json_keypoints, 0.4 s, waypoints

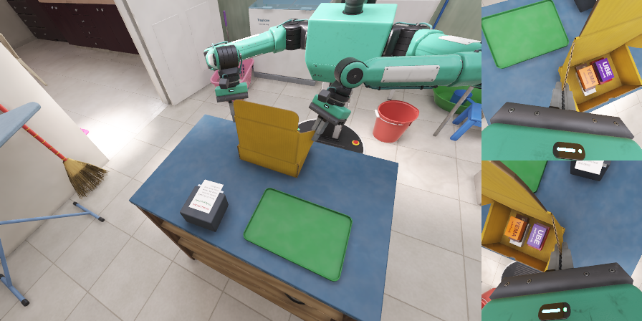R 676 -259 979, 32 19 -93, 52 -86 0, 2. L 667 30 976, 41 -25 -88, -51 -86 0, 2. Base. Camera 1209 113 1508, -52 -38 -77, -46 88 -12
{"right": {"points": [637.8, -281.9, 1090.9, 669.8, -249.6, 979.3, 681.4, -268.8, 979.3]}, "left": {"points": [617.9, 59.4, 1082.0, 661.0, 20.3, 976.5, 672.6, 39.6, 976.5]}, "base": [0.0, 0.0, 0.000]}

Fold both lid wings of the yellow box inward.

{"right": {"points": [614.9, -256.4, 1085.4, 660.2, -233.3, 976.1, 666.5, -255.6, 976.4]}, "left": {"points": [593.5, 27.6, 1075.5, 651.3, 1.5, 972.9, 657.3, 23.8, 973.3]}, "base": [-0.1, -0.2, 0.000]}
